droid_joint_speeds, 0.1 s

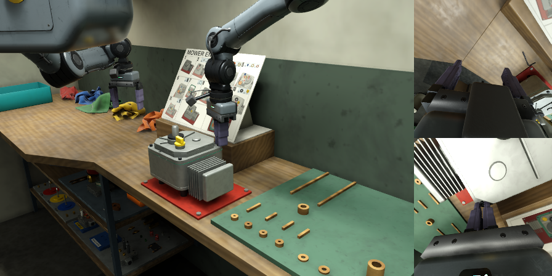R joints 80 34 -112 97 -64 -11 -164, 441 -179 145, 0 1 -100, 70 72 1, 9. L joints 41 -7 25 58 -79 -111 62, 590 229 193, 0 0 -100, 0 -100 0, 94. Torso joints 658. Base. Camera -512 -499 521, 88 34 -34, 34 -94 -4

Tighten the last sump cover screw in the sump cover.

[-0.19, 0.08, 0.27, 0.02, -0.17, -0.14, 1.56, 0.94, 0.00, 0.00, 0.00, 0.00, 0.00, 0.00, 0.00, 0.00, 0.000, 0.000, 0.000, 0.00]
